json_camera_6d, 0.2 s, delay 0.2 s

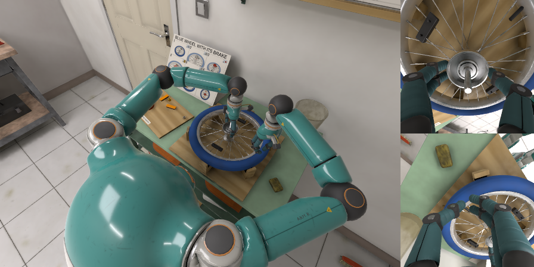R 251 62 791, 0 63 78, -99 11 -9, 6, tips 0 -12 145, 12 11 147, -12 11 147. L 141 -29 909, 1 63 78, 3 78 -63, 69, tips 0 45 145, 12 -41 146, -12 -41 146. Base. Camera 820, 0 -63 -78
{"right": {"position": [0.251, 0.062, 0.791], "rotation": [0.139, 0.770, -0.622, -0.990, 0.107, -0.089], "gripper": 0.006, "thumb": [0.000, -0.012, 0.145], "index": [0.012, 0.011, 0.147], "middle": [-0.012, 0.011, 0.147]}, "left": {"position": [0.141, -0.029, 0.909], "rotation": [0.999, -0.036, 0.011, 0.035, 0.779, -0.626], "gripper": 0.069, "thumb": [0.000, 0.045, 0.145], "index": [0.012, -0.041, 0.146], "middle": [-0.012, -0.041, 0.146]}, "base": [0.000, 0.000, 0.000]}

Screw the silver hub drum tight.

{"right": {"position": [0.251, 0.061, 0.791], "rotation": [0.139, 0.770, -0.622, -0.990, 0.107, -0.089], "gripper": 0.006, "thumb": [0.000, -0.012, 0.145], "index": [0.012, 0.012, 0.146], "middle": [-0.012, 0.011, 0.146]}, "left": {"position": [0.141, -0.030, 0.909], "rotation": [0.655, 0.578, -0.486, -0.755, 0.517, -0.403], "gripper": 0.054, "thumb": [0.000, 0.034, 0.145], "index": [0.012, -0.034, 0.146], "middle": [-0.012, -0.034, 0.146]}, "base": [0.000, 0.000, 0.000]}
